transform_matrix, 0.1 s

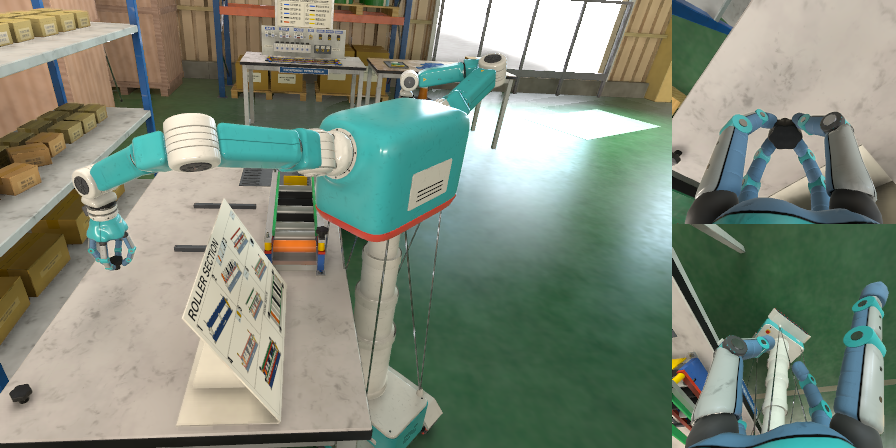R 273 -423 1067, 1 1 -100, -99 12 -1, 32, tips 0 -23 123, 92 0 112, 0 23 123, -94 0 111. L 296 688 967, 1 0 -100, 76 -65 0, 26, tips 0 21 122, 19 0 123, 0 -19 122, -21 0 122. Base. Camera -653 960 1586, 58 -65 -49, -72 -69 6
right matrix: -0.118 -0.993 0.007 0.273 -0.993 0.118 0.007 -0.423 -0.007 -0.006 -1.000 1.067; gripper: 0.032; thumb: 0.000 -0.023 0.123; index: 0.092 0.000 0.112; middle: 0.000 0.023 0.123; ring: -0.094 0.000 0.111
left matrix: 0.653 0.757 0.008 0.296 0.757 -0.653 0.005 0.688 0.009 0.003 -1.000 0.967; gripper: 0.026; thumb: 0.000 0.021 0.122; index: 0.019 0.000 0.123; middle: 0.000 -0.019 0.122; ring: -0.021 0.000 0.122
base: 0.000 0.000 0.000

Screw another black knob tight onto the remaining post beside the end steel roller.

right matrix: -0.118 -0.993 0.007 0.273 -0.993 0.119 0.007 -0.423 -0.008 -0.006 -1.000 1.068; thumb: 0.000 -0.022 0.123; index: 0.096 0.000 0.108; ring: -0.097 0.000 0.108
left matrix: 0.519 0.855 0.006 0.312 0.854 -0.519 0.006 0.639 0.008 0.002 -1.000 0.972; gripper: 0.012; thumb: 0.000 -0.005 0.106; index: -0.017 0.000 0.096; middle: 0.000 0.016 0.097; ring: 0.016 0.000 0.096
